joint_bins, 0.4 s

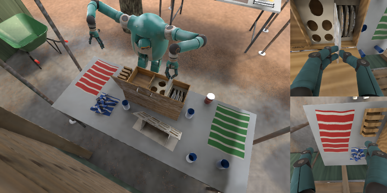R joints 76 113 -54 124 108 -84 -56, 340 -400 365, 19 0 -98, 0 100 0, 126, tips 0 -75 146, 12 74 147, -12 74 147. L joints 99 91 -68 99 -84 95 117, 465 404 427, 27 11 -96, 6 99 13, 0, tips 0 8 145, 12 -7 146, -12 -7 147. Torso joints 488. Base. Camera 1177 551 1382, -43 -23 -87, -42 91 -3

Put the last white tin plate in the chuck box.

128 128 128 128 128 128 128 255 128 128 128 128 128 128 128 128 128 107 137 123 139 122 103 128 0 128 129 129 128 128 127 128 129 127 128 128 128 128
